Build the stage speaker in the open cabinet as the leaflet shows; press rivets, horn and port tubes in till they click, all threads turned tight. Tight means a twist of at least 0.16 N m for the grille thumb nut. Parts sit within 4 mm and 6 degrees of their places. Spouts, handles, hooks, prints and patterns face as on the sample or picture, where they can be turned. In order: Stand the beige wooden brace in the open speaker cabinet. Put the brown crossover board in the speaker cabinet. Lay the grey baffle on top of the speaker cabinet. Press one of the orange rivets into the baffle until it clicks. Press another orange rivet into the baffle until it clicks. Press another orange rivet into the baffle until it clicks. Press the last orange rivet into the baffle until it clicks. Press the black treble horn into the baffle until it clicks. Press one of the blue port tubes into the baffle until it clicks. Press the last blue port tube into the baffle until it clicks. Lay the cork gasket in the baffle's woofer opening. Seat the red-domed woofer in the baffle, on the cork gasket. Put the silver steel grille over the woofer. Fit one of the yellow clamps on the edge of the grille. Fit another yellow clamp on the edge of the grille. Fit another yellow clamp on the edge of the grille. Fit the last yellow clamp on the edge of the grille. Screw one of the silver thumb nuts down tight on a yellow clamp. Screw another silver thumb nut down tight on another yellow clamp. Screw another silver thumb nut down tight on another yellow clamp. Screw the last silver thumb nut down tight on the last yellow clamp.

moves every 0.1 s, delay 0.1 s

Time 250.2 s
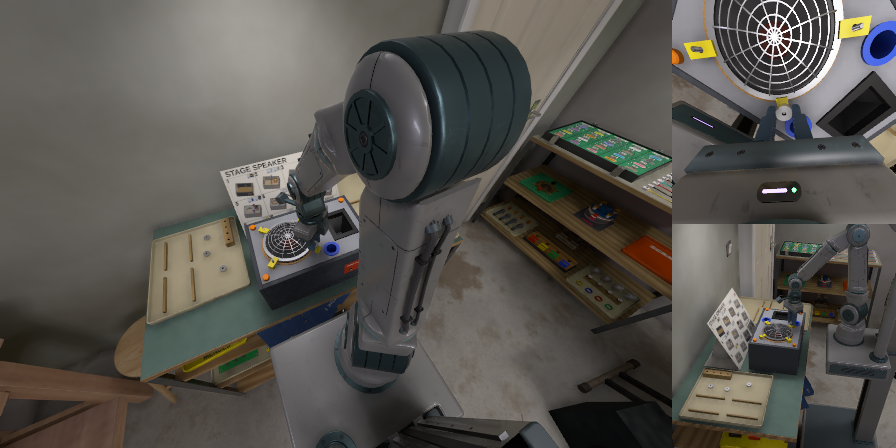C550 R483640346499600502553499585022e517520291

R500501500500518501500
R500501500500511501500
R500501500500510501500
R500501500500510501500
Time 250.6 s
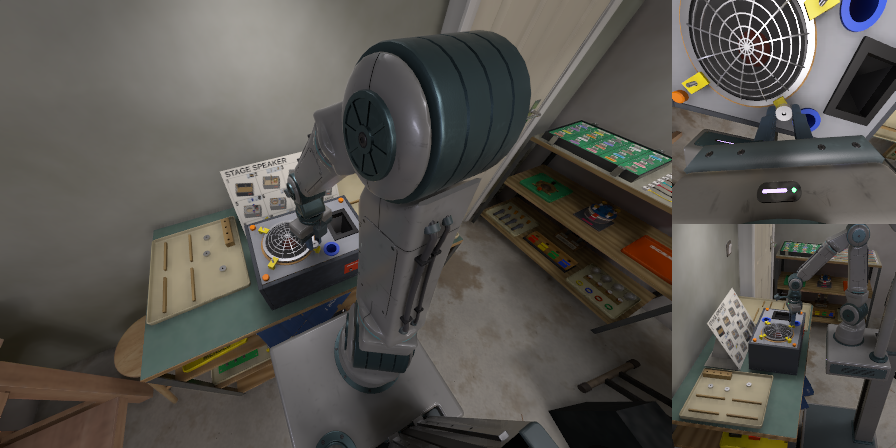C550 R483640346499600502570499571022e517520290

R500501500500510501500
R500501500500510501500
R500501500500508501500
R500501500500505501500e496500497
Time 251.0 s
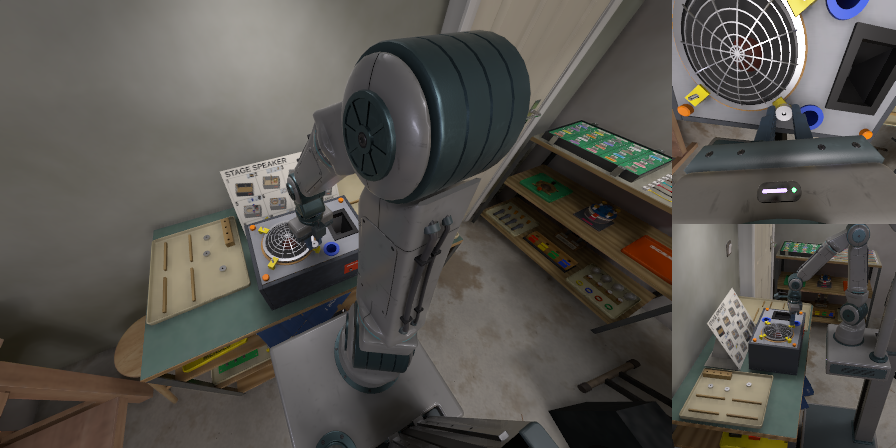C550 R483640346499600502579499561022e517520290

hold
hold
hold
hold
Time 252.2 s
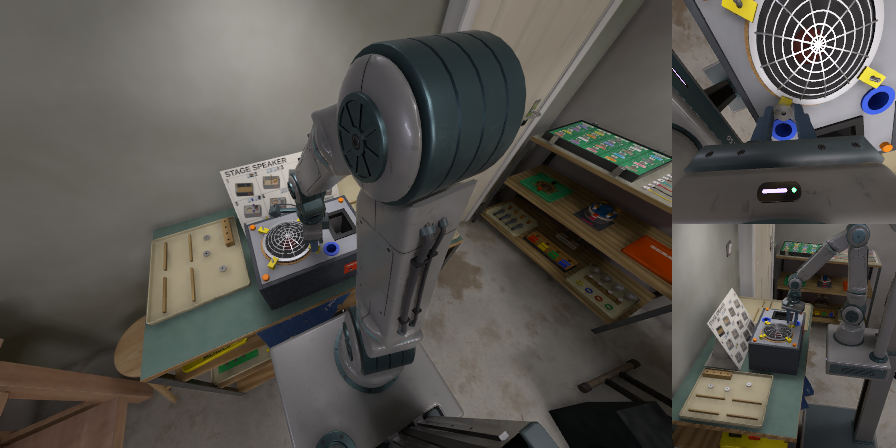C550 R483640346498600501465498594029e516520290

R500500500500443499500
R500500500500443499500
R500500500500442499500
R500500500501442499500
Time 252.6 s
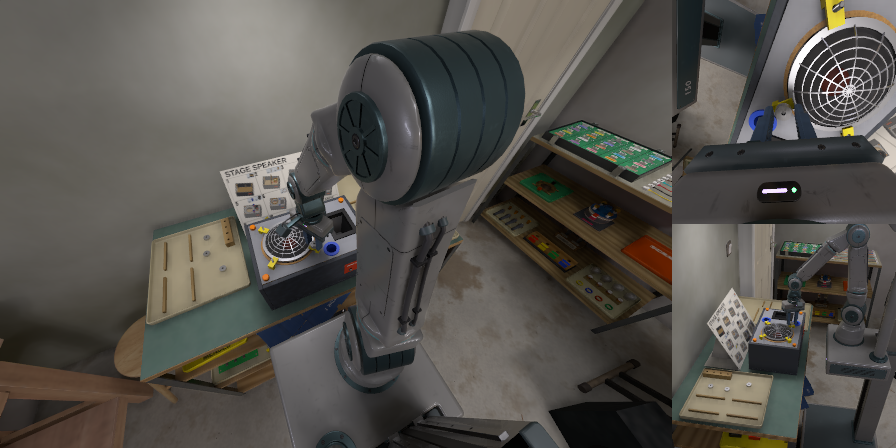C550 R483640346499600501408498539029e516520290

R500500500501443499500
R500500500500443499500
R500500500500443499500
R500500500500443499500
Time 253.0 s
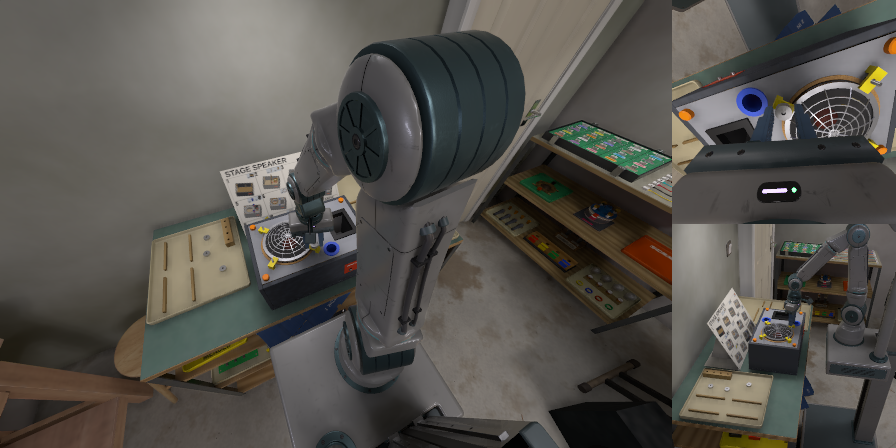C550 R483640346499600501408500461029e516520290

R500500500501443499500
R500500500501443499500
R500500500501443499500
R500500500500443499500
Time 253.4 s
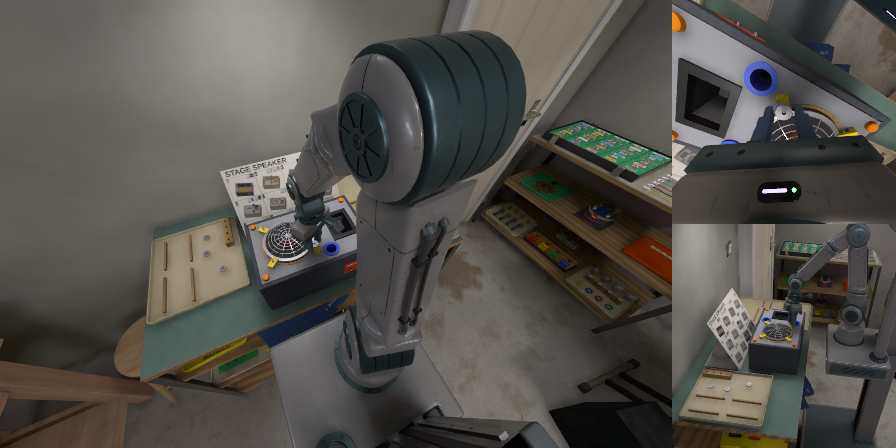C550 R483640346499600502464502407029e516520290

R500500500500443499500
R500500501501443499500
R500500500501443499500
R500500500501443499500
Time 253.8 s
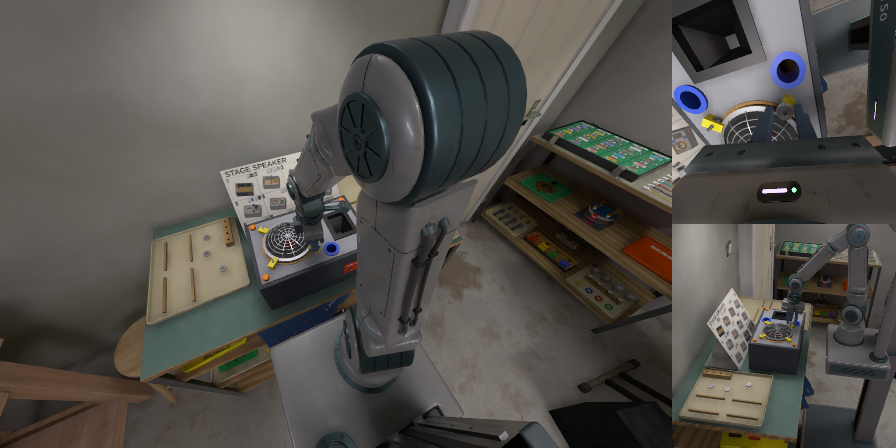C550 R483640346499600502542503409029e516520290

R500500500500443499500
R500500500500443499500
R500500500501443499500
R500500500501443499500
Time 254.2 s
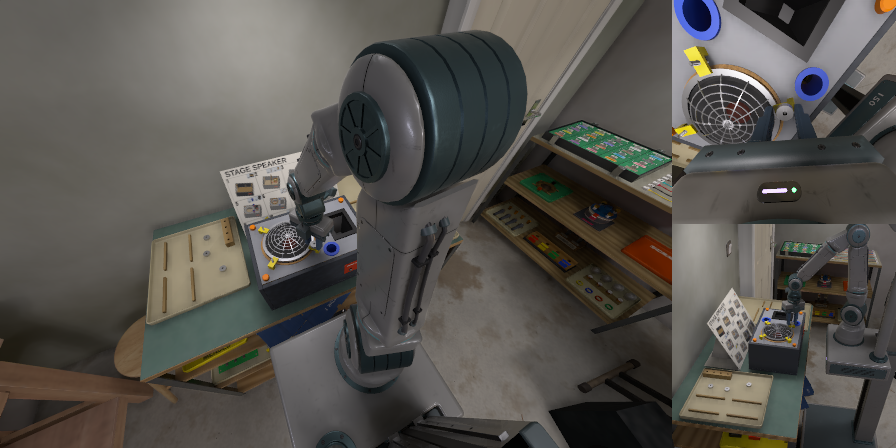C550 R483640346498600502595502467029e516520290

R500500500501443499500
R500500500500446499500
R500500500500465499500
R500500500500486500500
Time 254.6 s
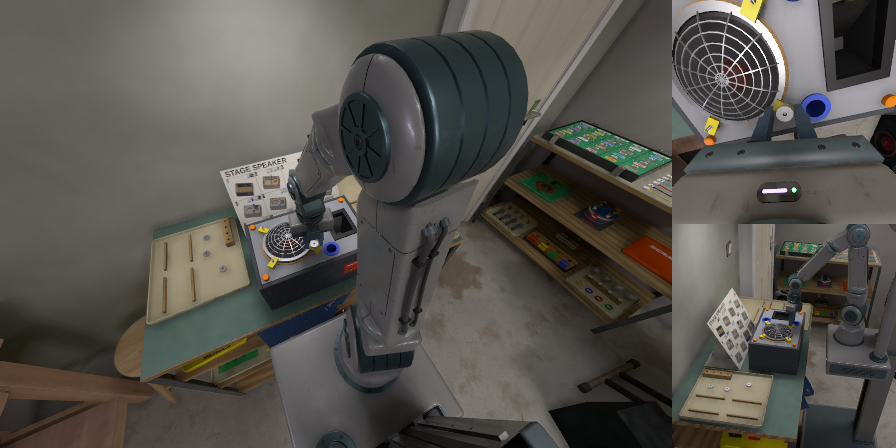C550 R483640346498600502594501535029e516520290

hold
R500500500500500500500
hold
hold
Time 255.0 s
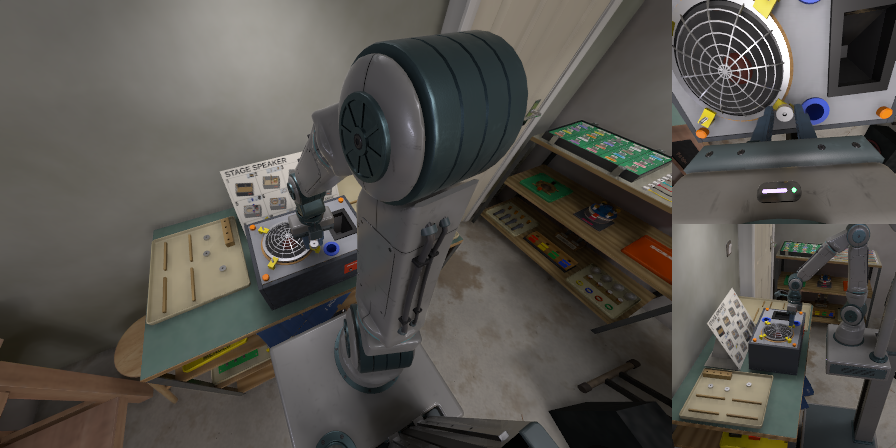C550 R483640346498600502593501537029e516520290

R500500500500522501493
R501500500500544501500
R500500500499556501493
R500500500499557501500
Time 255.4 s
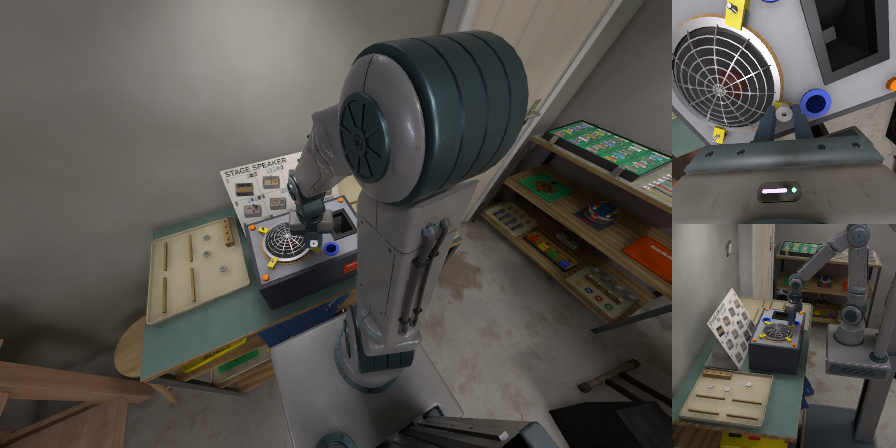C550 R483640346499600502599502490023e516520290

R500500500499557501493
R499500500500557502504
R499500500500557502500
R499500500500557502500
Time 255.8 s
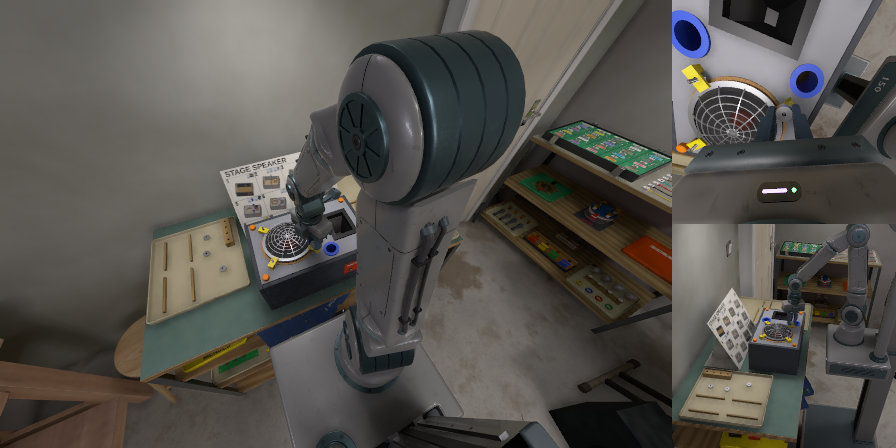C550 R483640346500600502562502421023e515520290

R499500500500557503500
R499500500500557503500
R499500500501557502500
R499500501501556502500
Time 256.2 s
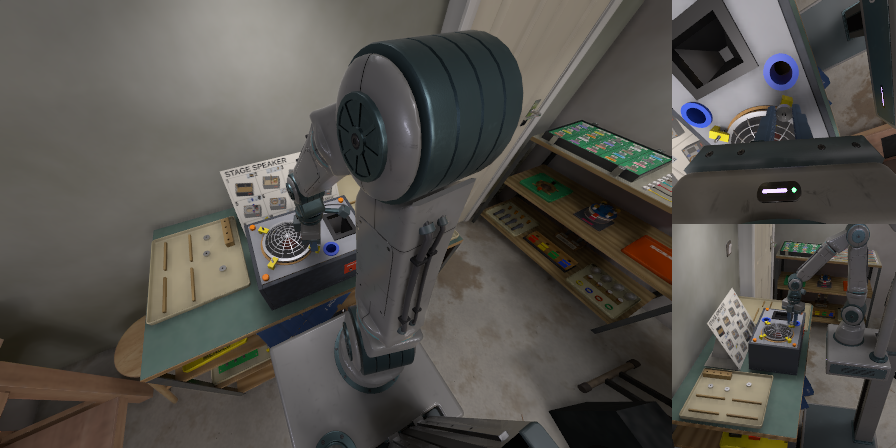C550 R483640345500600501487501401023e515520290

R499500501501556502500
R499500501501557502500
R499500501501557502500
R499500501501557502500
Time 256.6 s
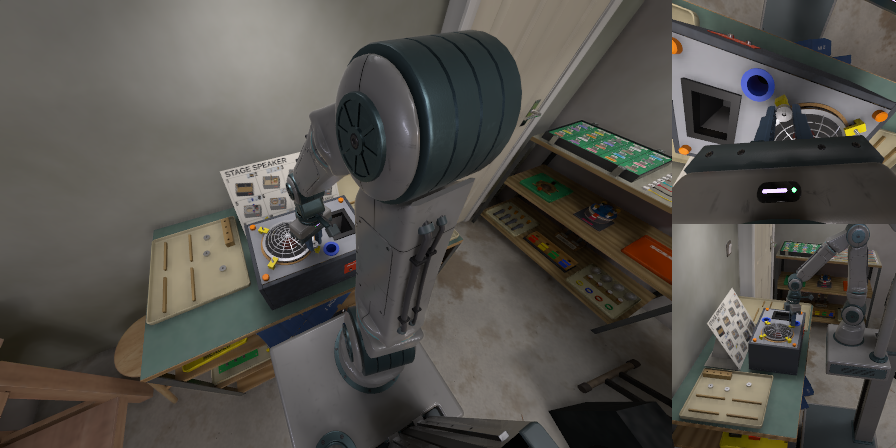C550 R483640345500600501420501440023e515520290

R499500502500557502500
R499500502500557502500
R499500502501557502500
R499500502501556502500
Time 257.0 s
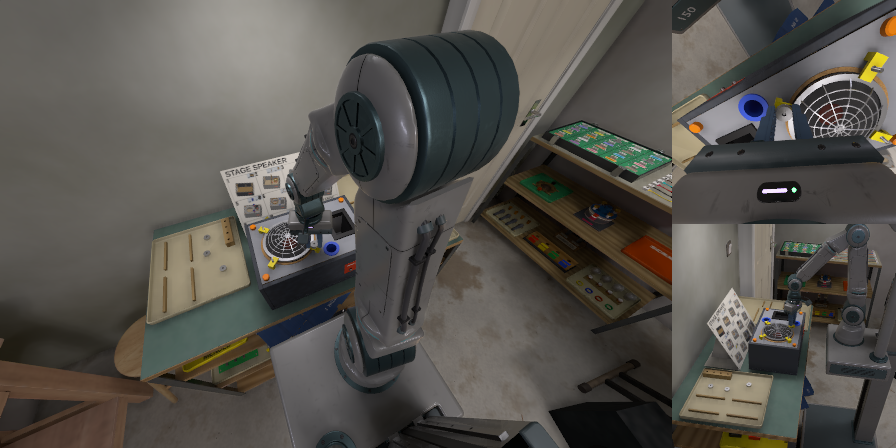C550 R483640345501600501401500516023e515520291

R500500502501556503500
R500500502501557503500
R500500502501557503500
R500500501501557502500
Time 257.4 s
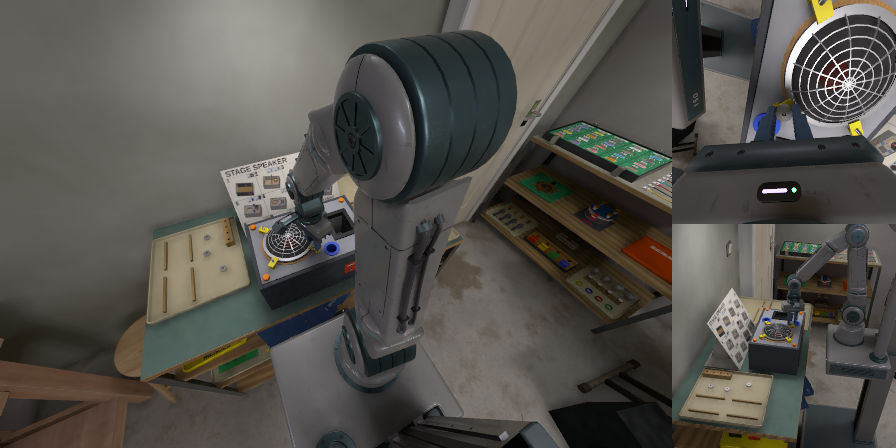C550 R483640345500600500442500581023e515520291

R500500501501557502500
R501500501502557502500
R501500501502557502500
R501500501501557501500
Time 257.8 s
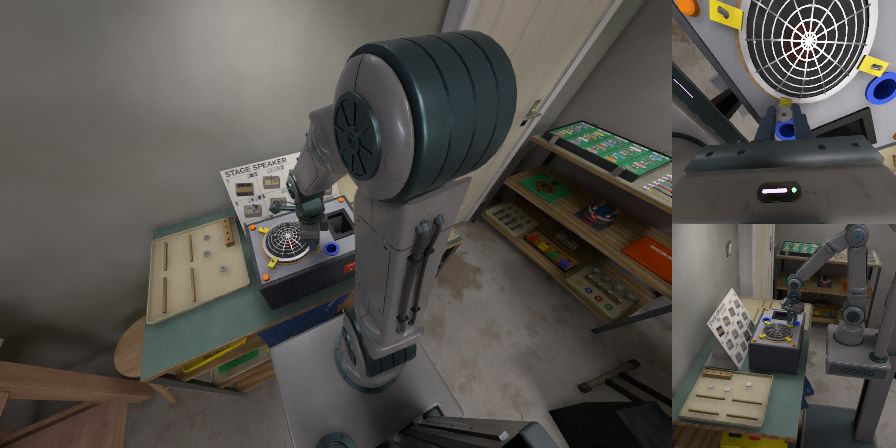C550 R483640345499600500518500598023e515520291

R501500501501556501500
R501500500501553501500
R501500500501535501500
hold
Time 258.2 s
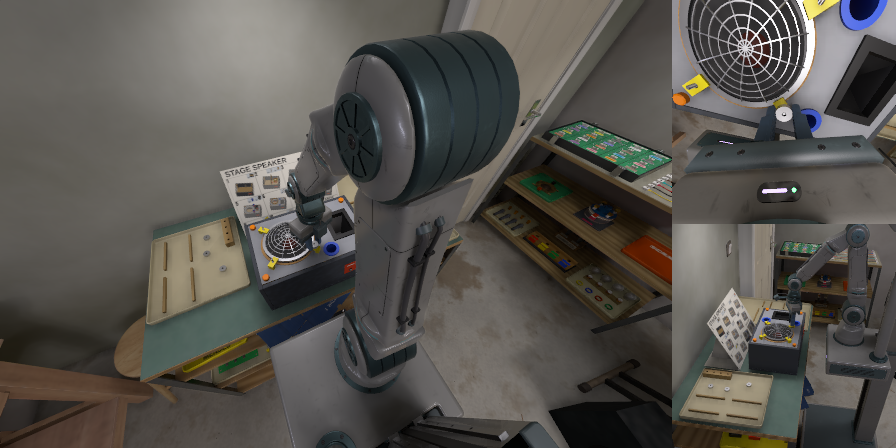C550 R483640346498600501576501565023e515520290

hold
hold
R500499500501478500510
R500499500501456499507
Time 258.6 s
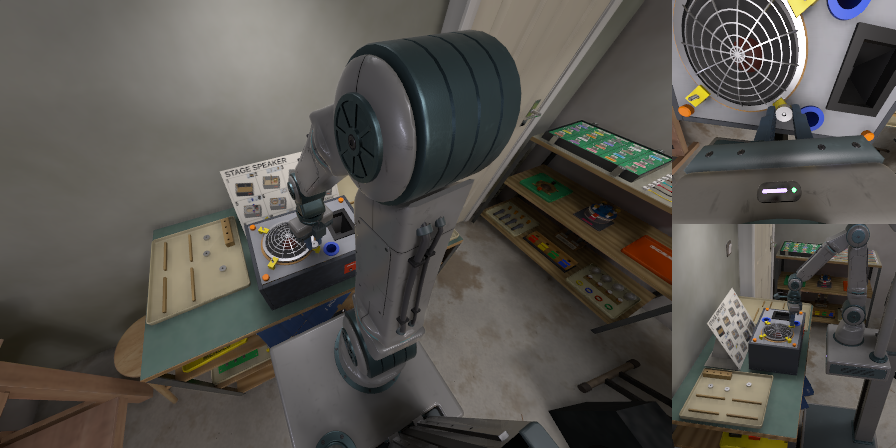C550 R483640346498600501571500570033e515520290

R500500500501444499500
R500500500501443499500
R500500500500443499500
R501500500500443499500
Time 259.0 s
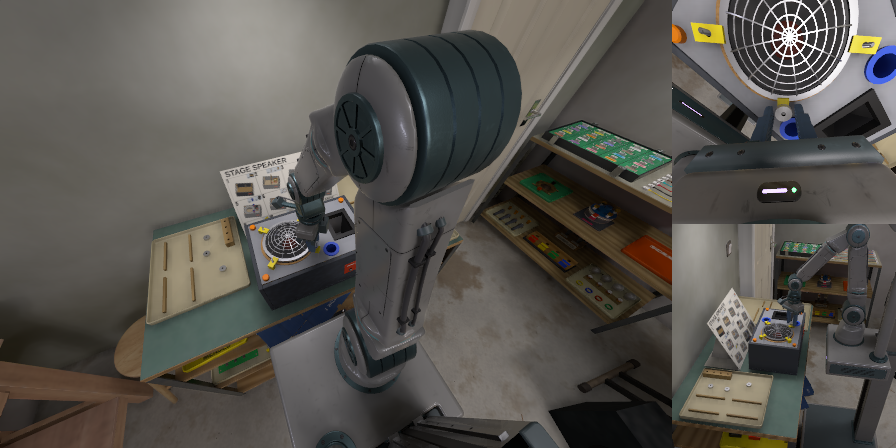C550 R483640346499600501500499600030e515520290

R500500500500443499500
R500500500500443499500
R500500500500443499500
R500500500500444499500
